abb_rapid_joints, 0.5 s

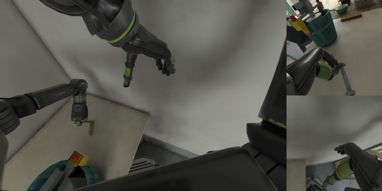R joints 144 12 -100 109 -54 112 -25, 313 -69 1241, 0 0 -100, 34 -94 0, 96, tips 15 -12 123, 21 106 124, 4 106 125, -13 107 122, -28 104 102. L joints 77 33 -104 68 -80 105 41, 427 298 859, -3 26 -96, 100 1 -3, 1, tips 15 -37 124, 24 -52 126, 6 -53 125, -10 -43 56, -22 -42 51. Torso joints 471. Base. Camera 97 -15 1433, 60 -13 -79, -22 -98 0
T_ROB_R: MoveAbsJ [143.8,12.0,-100.2,109.2,-54.0,112.3,-25.0], vmax, fine, tool0;
T_ROB_R: g_MoveTo 96.0;
T_ROB_R: Set_thumb [15.0,-12.0,123.1];
T_ROB_R: Set_index [21.1,105.7,124.2];
T_ROB_R: Set_middle [4.0,106.2,125.3];
T_ROB_R: Set_ring [-12.5,106.7,121.6];
T_ROB_R: Set_little [-28.1,104.4,102.2];
T_ROB_L: MoveAbsJ [76.9,33.1,-104.5,68.0,-80.1,105.1,41.1], vmax, fine, tool0;
T_ROB_L: g_MoveTo 1.1;
T_ROB_L: Set_thumb [15.0,-36.5,124.0];
T_ROB_L: Set_index [23.7,-52.0,125.5];
T_ROB_L: Set_middle [5.6,-53.3,125.4];
T_ROB_L: Set_ring [-10.1,-43.2,55.9];
T_ROB_L: Set_little [-21.8,-41.5,51.4];
Set_torso [471.3];
Set_base [0.0,0.0,0.0];

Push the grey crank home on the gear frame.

T_ROB_R: MoveAbsJ [143.9,12.0,-100.1,109.1,-53.9,112.4,-25.1], vmax, fine, tool0;
T_ROB_R: Set_thumb [14.9,-11.9,123.1];
T_ROB_R: Set_index [21.1,105.6,124.3];
T_ROB_R: Set_middle [3.9,106.2,125.3];
T_ROB_R: Set_ring [-12.6,106.7,121.6];
T_ROB_L: MoveAbsJ [81.5,31.5,-108.3,67.2,-64.4,106.9,71.8], vmax, fine, tool0;
T_ROB_L: g_MoveTo 0.2;
T_ROB_L: Set_thumb [17.1,-51.5,118.9];
T_ROB_L: Set_index [21.6,-43.9,122.3];
T_ROB_L: Set_middle [5.3,-46.5,121.9];
T_ROB_L: Set_ring [-10.2,-43.5,55.7];
T_ROB_L: Set_little [-21.1,-40.7,52.2];
Set_torso [469.9];
Set_base [-0.3,-0.1,0.0];
